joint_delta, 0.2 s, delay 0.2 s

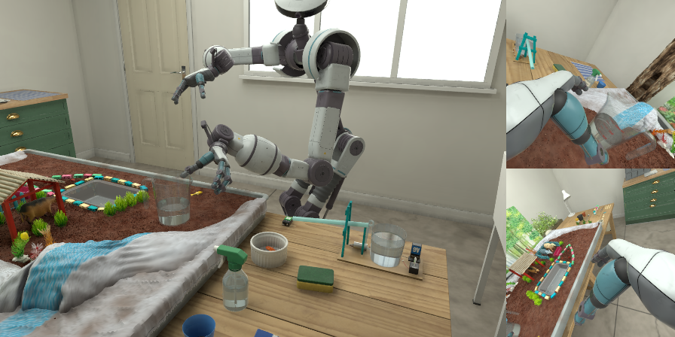R joints 105 55 -85 140 -146 79 -31, 627 -64 1107, 40 65 -64, 77 -62 -16, 119, tips 21 -14 152, 30 130 154, 6 130 155. L joints 33 12 -2 109 -50 -87 130, 709 466 916, 79 40 -47, 45 -89 -2, 119, tips 21 24 146, 30 -140 147, 6 -141 148. Torso joints 476. Camera 937 1583 1381, -33 -88 -35, -94 35 0

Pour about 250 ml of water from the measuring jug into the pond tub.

R500501501500501498500500t500500500 L535513484435516496532500t500500500i500500500m500499500
